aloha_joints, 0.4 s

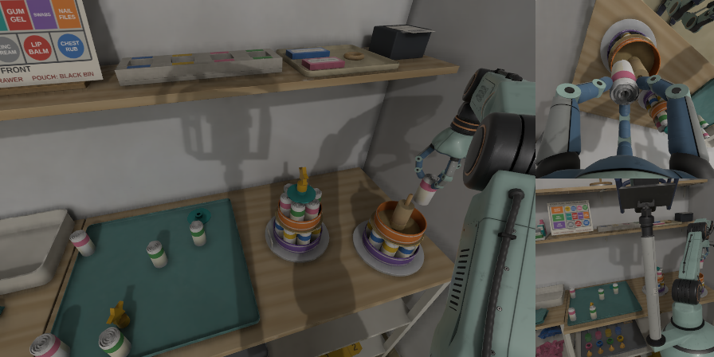R joints 52 39 56 10 86 -138, 389 -455 289, 1 11 -99, 10 99 11, 39, tips 0 -28 146, 24 13 146, -23 13 146. Torso joints 287. Base. Camera 51 178 729, 72 -29 -63, -37 -93 0
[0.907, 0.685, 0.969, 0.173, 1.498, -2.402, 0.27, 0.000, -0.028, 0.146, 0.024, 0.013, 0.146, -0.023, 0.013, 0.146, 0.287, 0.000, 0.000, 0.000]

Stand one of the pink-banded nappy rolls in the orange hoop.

[0.898, 0.698, 1.071, 0.174, 1.379, -2.413, 0.17, 0.000, -0.019, 0.143, 0.013, 0.007, 0.142, -0.013, 0.007, 0.142, 0.287, 0.000, 0.000, 0.000]
